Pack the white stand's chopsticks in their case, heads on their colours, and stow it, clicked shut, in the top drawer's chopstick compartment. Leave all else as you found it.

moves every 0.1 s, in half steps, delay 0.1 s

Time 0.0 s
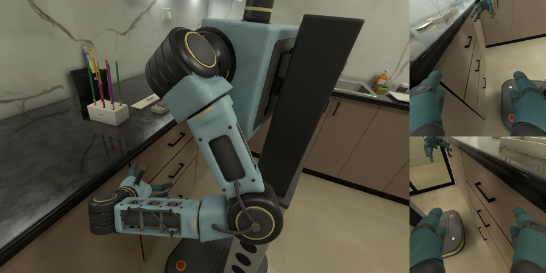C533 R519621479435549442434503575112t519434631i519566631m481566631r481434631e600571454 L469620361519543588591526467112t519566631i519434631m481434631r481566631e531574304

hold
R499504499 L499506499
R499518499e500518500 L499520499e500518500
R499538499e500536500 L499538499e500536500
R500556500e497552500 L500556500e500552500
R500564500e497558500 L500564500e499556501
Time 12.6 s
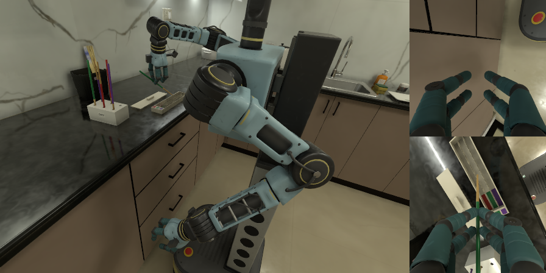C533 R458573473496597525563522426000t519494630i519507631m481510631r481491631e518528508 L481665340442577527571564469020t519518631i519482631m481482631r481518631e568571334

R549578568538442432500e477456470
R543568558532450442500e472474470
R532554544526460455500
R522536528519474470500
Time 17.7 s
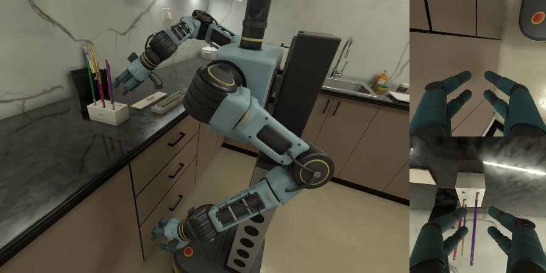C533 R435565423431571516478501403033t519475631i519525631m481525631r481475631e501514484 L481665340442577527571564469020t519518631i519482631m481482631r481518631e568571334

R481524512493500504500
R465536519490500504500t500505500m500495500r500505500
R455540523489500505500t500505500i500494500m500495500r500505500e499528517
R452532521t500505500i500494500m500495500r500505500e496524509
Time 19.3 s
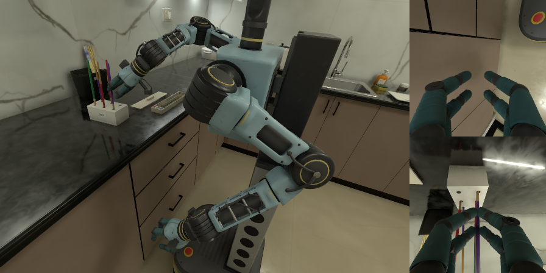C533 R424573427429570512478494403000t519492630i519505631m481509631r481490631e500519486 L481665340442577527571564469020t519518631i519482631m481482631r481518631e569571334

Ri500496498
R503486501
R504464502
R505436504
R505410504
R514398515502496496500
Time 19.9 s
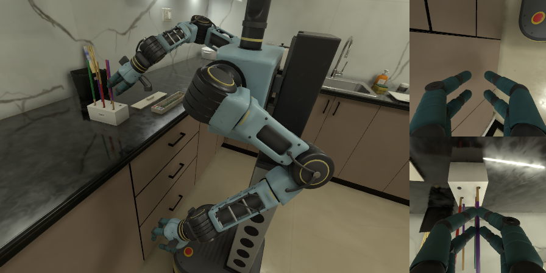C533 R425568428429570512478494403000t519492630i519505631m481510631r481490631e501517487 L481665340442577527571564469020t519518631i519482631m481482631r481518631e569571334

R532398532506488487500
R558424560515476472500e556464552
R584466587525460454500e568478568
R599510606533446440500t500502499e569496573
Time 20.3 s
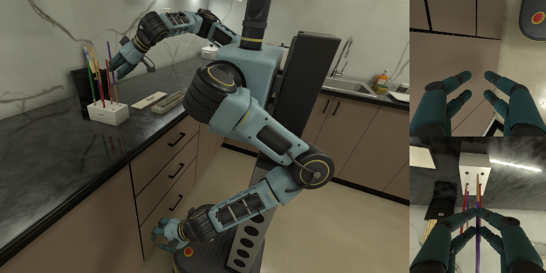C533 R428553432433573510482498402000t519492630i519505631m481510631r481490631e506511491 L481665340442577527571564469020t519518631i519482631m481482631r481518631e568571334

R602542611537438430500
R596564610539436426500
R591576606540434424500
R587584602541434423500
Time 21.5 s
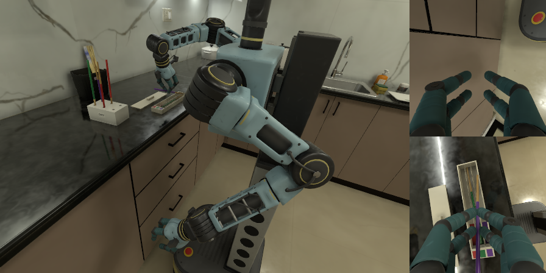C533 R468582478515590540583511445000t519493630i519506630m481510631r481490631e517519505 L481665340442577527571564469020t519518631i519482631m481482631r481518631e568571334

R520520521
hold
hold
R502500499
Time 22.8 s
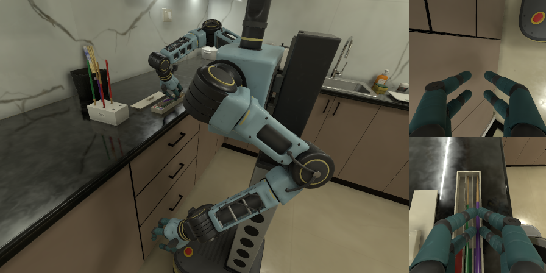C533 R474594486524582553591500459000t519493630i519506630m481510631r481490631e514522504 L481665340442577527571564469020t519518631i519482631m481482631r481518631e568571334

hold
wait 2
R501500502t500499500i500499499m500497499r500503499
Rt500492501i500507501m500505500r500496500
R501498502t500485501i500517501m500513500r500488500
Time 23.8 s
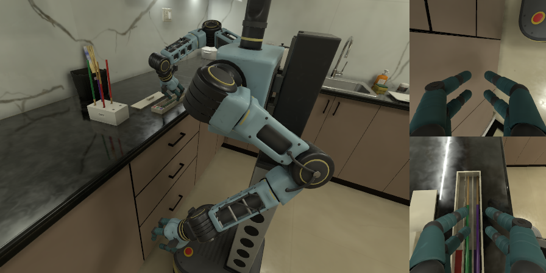C533 R474594486524582553591500459027t519478631i519520631m481521631r481480631e515521505 L481665340442577527571564469020t519518631i519482631m481482631r481518631e568571334

R471420457483530534500e520464502
R455426439473544552500
R444438424468554562500
R439452417465558569500
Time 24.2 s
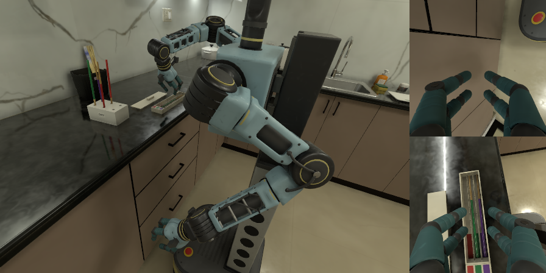C533 R471584482518586547587508451034t519475631i519525631m481525631r481475631e517517505 L481665340442577527571564469020t519518631i519482631m481482631r481518631e568571334

R436460412464560572500
R434466409464560574500e509490504
R433468407464562574500
R431468404461562574500
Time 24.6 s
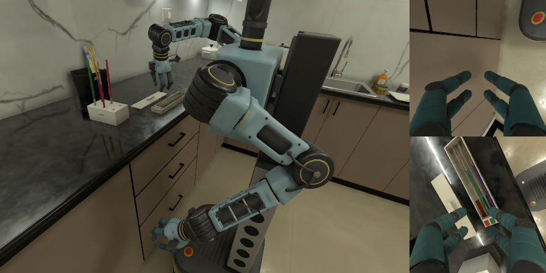C533 R460576467492596526556526421034t519475631i519525631m481525631r481475631e519515505 L481665340442577527571564469020t519518631i519482631m481482631r481518631e569571334

R430468402461560574500
R427468402461560574500
R425470401464558574500
R420472409465554569500e451494451
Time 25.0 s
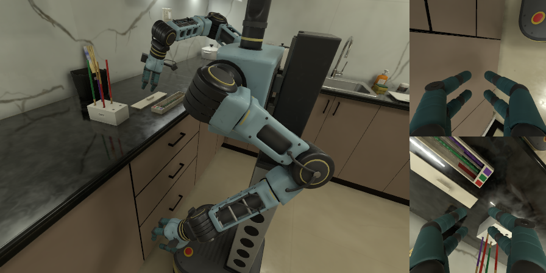C533 R447571452460591516515523404034t519475631i519525631m481525631r481475631e516514503 L481665340442577527571564469020t519518631i519482631m481482631r481518631e568571334

R417476420468548562500e446498444
R422482442475536546500
R434488466484522531500
R456494485
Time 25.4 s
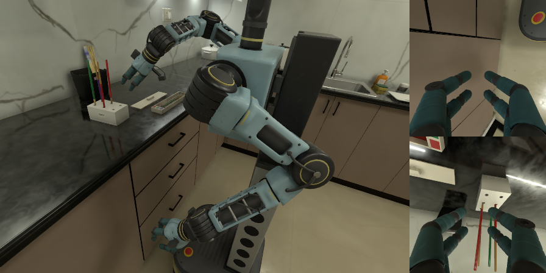C533 R435567440438577516485508402034t519475631i519525631m481525631r481475631e508513495 L481665340442577527571564469020t519518631i519482631m481482631r481518631e569571334

R478498495496504509500
R493498500
hold
hold
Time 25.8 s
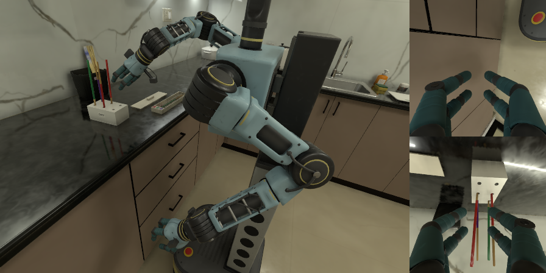C533 R428565437432571516477500403034t519475631i519525631m481525631r481475631e506514492 L481665340442577527571564469020t519518631i519482631m481482631r481518631e569571334

hold
R493512507498500501500t500505500i500494500m500495500r500505500
R481524512495500503500
R467536518491500505500t500505500i500494500r500505500
R457540522490500506500t500505500i500494500m500495500r500505500
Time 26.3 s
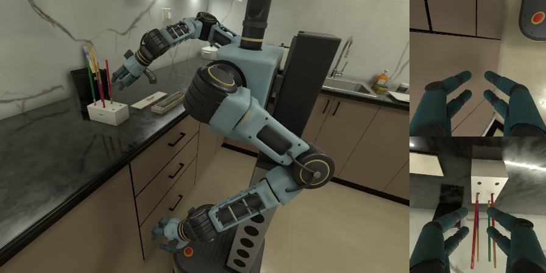C533 R427567438431571516477499403027t519478631i519521631m481522631r481478631e505515492 L481665340442577527571564469020t519518631i519482631m481482631r481518631e569571334

R454534521t500505500i500494500m500495500r500505500
R458520516t500505500i500494500m500495500r500505500
R472508508t500505500i500494500m500495500r500505500
R486502504t500505500i500494500m500495500r500505500
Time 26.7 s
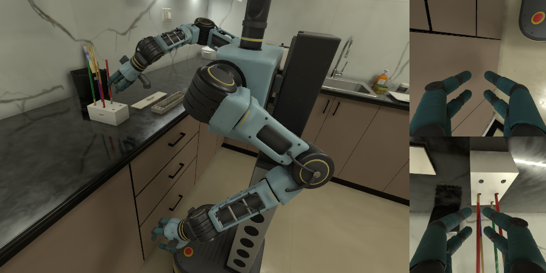C533 R420572441430570513477495403016t519483631i519516631m481518631r481482631e504520493 L481665340442577527571564469020t519518631i519482631m481482631r481518631e569571334

Rt500505500i500494500m500495500r500505500
Rt500505500i500494500m500495500r500505500
Rt500505500i500494500m500495500r500505500
Rt500505500m500495500r500505500
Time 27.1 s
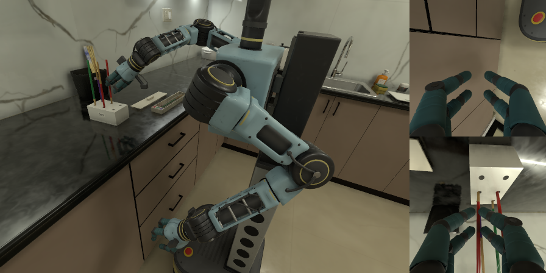C533 R417573441429570513477495403002t519490631i519508631m481512631r481488631e504521493 L481665340442577527571564469020t519518631i519482631m481482631r481518631e569571334

R502498499i500498500m500499500r500501500
Rt500503499i500494497m500495498r500505498
Rt500502498
hold
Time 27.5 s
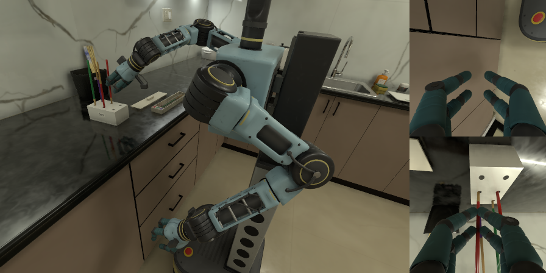C533 R417573441429570513477495403000t519493632i519506632m481510631r481490632e504521493 L481665340442577527571564469020t519518631i519482631m481482631r481518631e569571334

hold
hold
R503476501
R504450502e511474503
R505420504498500501500e515462502
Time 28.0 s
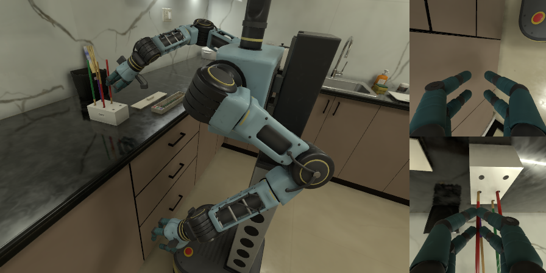C533 R417572441429570513477495403000t519492631i519505631m481510631r481490631e504521493 L481665340442577527571564469020t519518631i519482631m481482631r481518631e569571334

R510402508500498500500e522454505
R525398525505492492500
R545406543512482481500t500502499i500496498
R572444571521466461500
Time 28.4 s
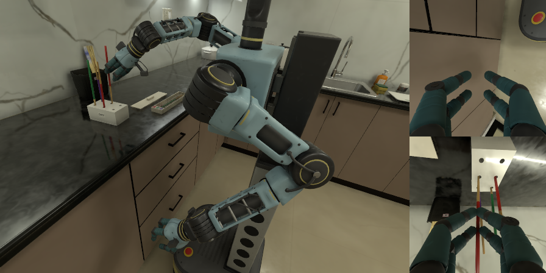C533 R419559443430570512478495403000t519492631i519505631m481510631r481490631e507514494 L481665340442577527571564469020t519518631i519482631m481482631r481518631e568571334

R592486589529452444500
R598528597536442433500
R597554595539436426500
R588572589541434425500e520512521
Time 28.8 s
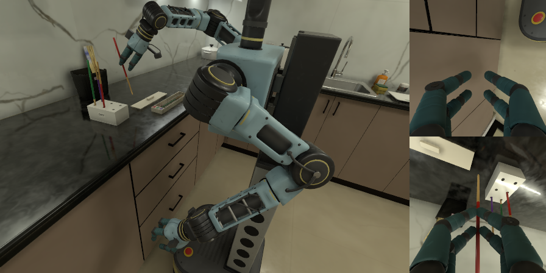C533 R431554455446584509500511401000t519492631i519505631m481510631r481490631e516512502 L481665340442577527571564469020t519518631i519482631m481482631r481518631e568571334

R582580583540434424500t500502499i500497498
R579584578540434424500
R576584577541434423500
R575586576541434423500
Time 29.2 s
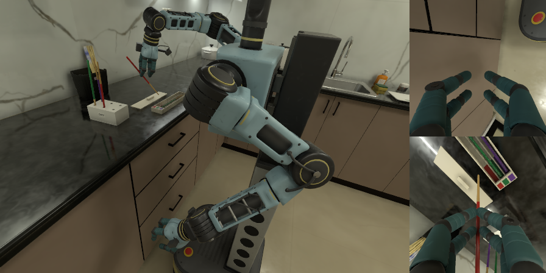C533 R445566469479596516542524413000t519492630i519505631m481510631r481490631e519514505 L481665340442577527571564469020t519518631i519482631m481482631r481518631e568571334

R573588572542436424500
R567584567540440428500
R560578559537444435500e471520483
R548562548530454446500e476514484
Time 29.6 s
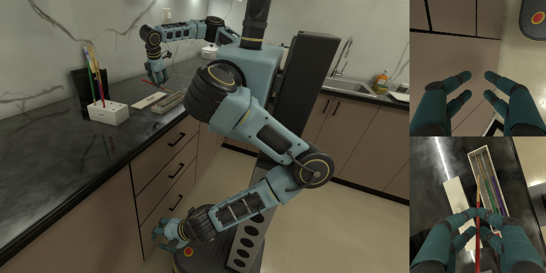C533 R457579481509593535578515439000t519492630i519505631m481510631r481490631e515518504 L481665340442577527571564469020t519518631i519482631m481482631r481518631e568571334

R538548535522466460500
R524530520513480475500
hold
hold
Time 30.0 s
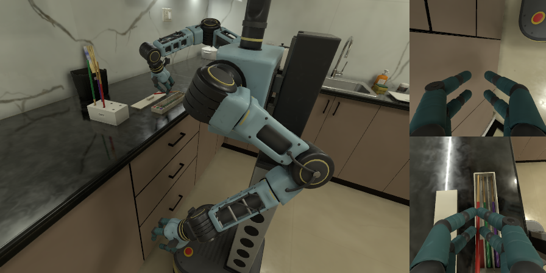C533 R464587488522584550591502458000t519492630i519505631m481510631r481490631e512520502 L481665340442577527571564469020t519518631i519482631m481482631r481518631e569571334

R503500501502498499500
hold
hold
R503512501501498502500
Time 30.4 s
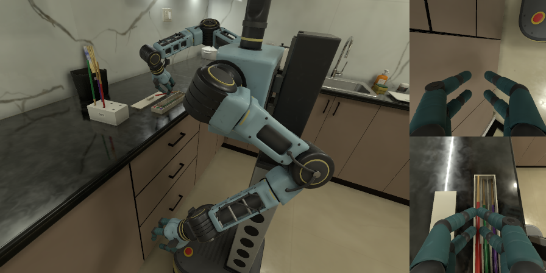C533 R464589489523582553592499460000t519492630i519505631m481510631r481490631e512521502 L481665340442577527571564469020t519518631i519482631m481482631r481518631e569571334

R502524503503496501500
R503532505503496501500
R504532507
R505524504
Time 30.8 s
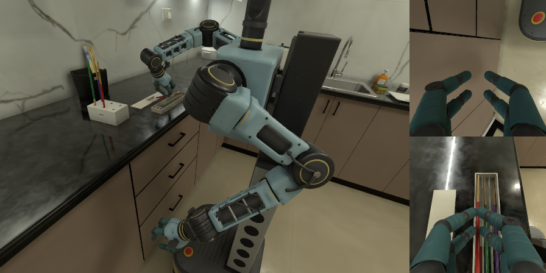C533 R465592490522581554592500462000t519492630i519505631m481510631r481490631e511522502 L481665340442577527571564469020t519518631i519482631m481482631r481518631e569571334

hold
hold
R502500499
hold
hold
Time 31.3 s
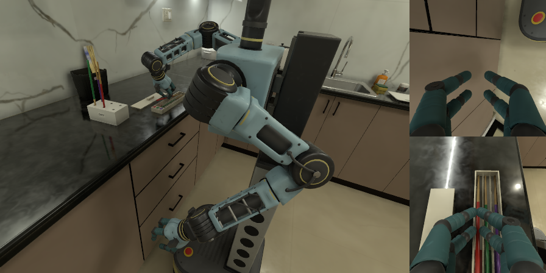C533 R465595490522581554593500462000t519492630i519505631m481510631r481490631e511523502 L481665340442577527571564469020t519518631i519482631m481482631r481518631e569571334

R503498501t500500499i500499499m500498498r500503498
Rt500493500i500508500m500505499r500495499
Rt500485501i500517501m500512500r500487500
R503492501t500484501i500520501m500514500r500485500
R501474497
R497452492499502506500i500508500
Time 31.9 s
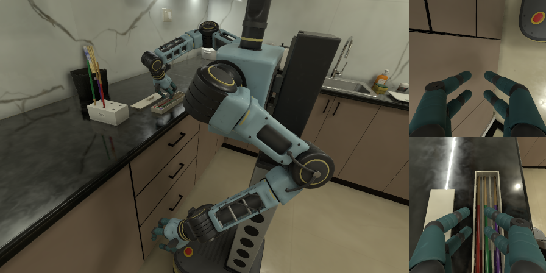C533 R465594491522581554593500462022t519480631i519518631m481518631r481481631e511523502 L481665340442577527571564469020t519518631i519482631m481482631r481518631e569571334

R485430472491514520500t500499500i500502500m500503500
R470420448482530535500e514466500
R457426423473546552500e511470498
R447438406468556562500e507474496
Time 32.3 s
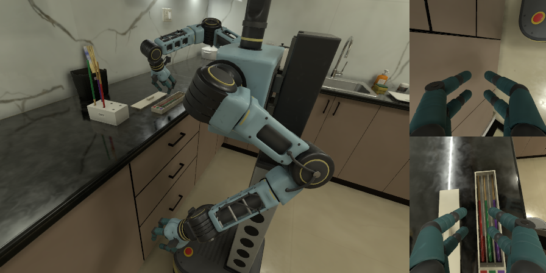C533 R462584486516586547588508454034t519475631i519525631m481525631r481475631e513520503 L481665340442577527571564469020t519518631i519482631m481482631r481518631e568571334

R442452395463560570500
R439460390462562571500
R437464386460562572500
R436466385461562574500
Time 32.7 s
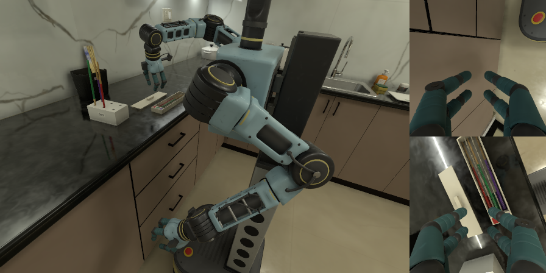C533 R452576469494596528562526426033t519475631i519525631m481525631r481475631e514516502 L481665340442577527571564469020t519518631i519482631m481482631r481518631e568571334

R435468380461562574500e485492483
R436468377461562574500e478486472
R437470372459562575500
R441470370459560575500
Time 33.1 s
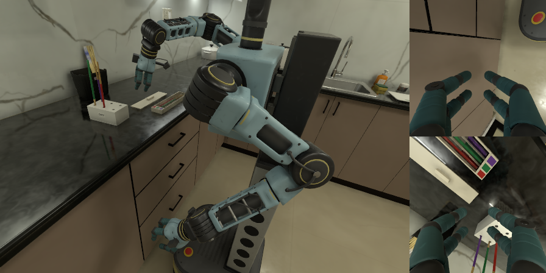C533 R441571450464592517521525406033t519475631i519525631m481525631r481475631e511515499 L481665340442577527571564469020t519518631i519482631m481482631r481518631e568571334

R444472372462556571500
R447474384466548563500
R447482415475536546500
R450490449483522529500
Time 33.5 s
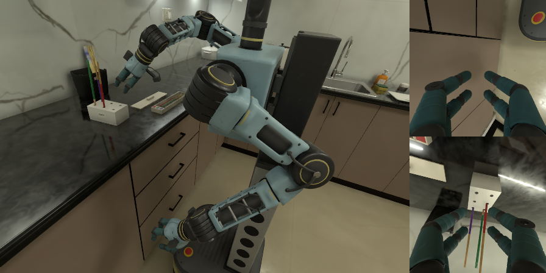C533 R431566431437576516484508402033t519475631i519525631m481525631r481475631e504514489 L481665340442577527571564469020t519518631i519482631m481482631r481518631e568571334

R463496478
hold
hold
hold
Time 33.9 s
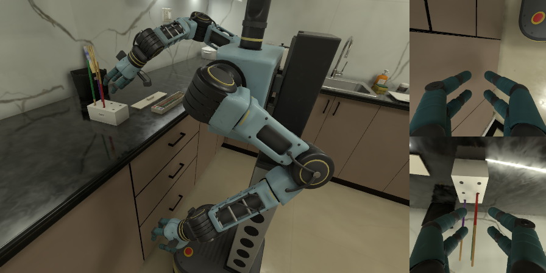C533 R425565427432571516477500403033t519475631i519525631m481525631r481475631e500515483 L481665340442577527571564469020t519518631i519482631m481482631r481518631e568571334

R503500501501500502500
hold
hold
hold
hold
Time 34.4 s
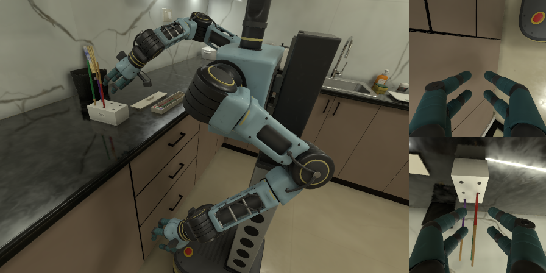C533 R425566427431571517477501403033t519475631i519525631m481525631r481475631e500515483 L481665340442577527571564469020t519518631i519482631m481482631r481518631e568571334

hold
R503498501
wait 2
R491510505497500502500t500505500i500494500m500496500r500504500
R480522513494500501500
R465534519490500504500t500505500i500494500m500496500r500504500
R455538523490500504500t500505500i500494499m500496500r500504500e495526508
R452530521t500505500i500494500m500496500r500504500e494522501
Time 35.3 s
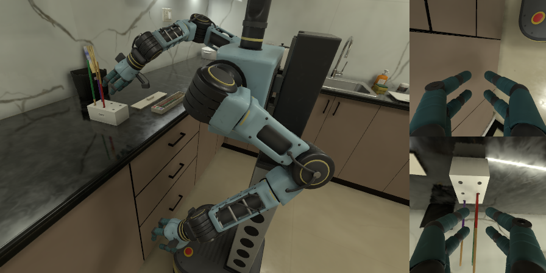C533 R422568428431571515477498403024t519480631i519520631m481521631r481478631e499517484 L481665340442577527571564469020t519518631i519482631m481482631r481518631e568571334

R457520515495500503500t500505500i500494500m500496500r500504500e493514497
R472508508t500505500i500495500m500496500r500504500
Rt500505500i500495500m500496500r500504500
Rt500505500i500495500m500496500r500504500
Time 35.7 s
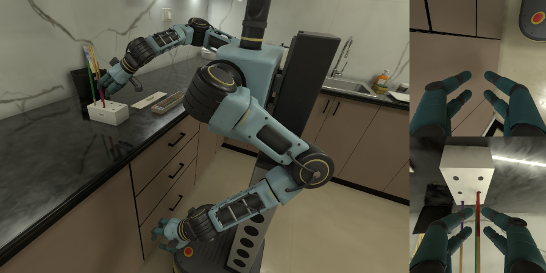C533 R415572431430570512477494403012t519486631i519513631m481517631r481483631e498520484 L481665340442577527571564469020t519518631i519482631m481482631r481518631e568571334

Rt500505500i500495500m500496500r500504500
Rt500505500i500495500m500496500r500504500
Rt500505500i500495500m500496500r500504500
Rt500501500i500499500m500499500r500501500
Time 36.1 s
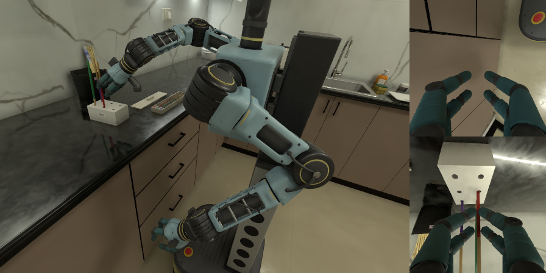C533 R414573431429570512477494403000t519492631i519508631m481513631r481487631e498521484 L481665340442577527571564469020t519518631i519482631m481482631r481518631e568571334

Rt500504498i500493497m500495498r500506498
Rt500504498
Rt500505498i500492497m500494498r500506498
Rt500503499i500494498m500496499r500503499
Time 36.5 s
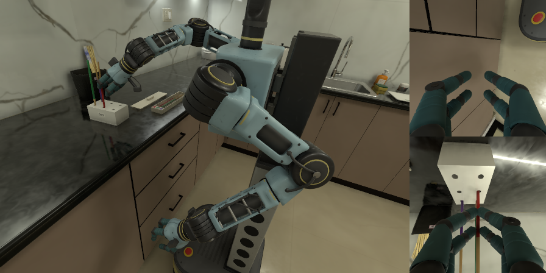C533 R414573431429570512477494403000t519494631i519506631m481510630r481490630e498521484 L481665340442577527571564469020t519518631i519482631m481482631r481518631e568571334

hold
hold
R503476501
R504452502t500504499
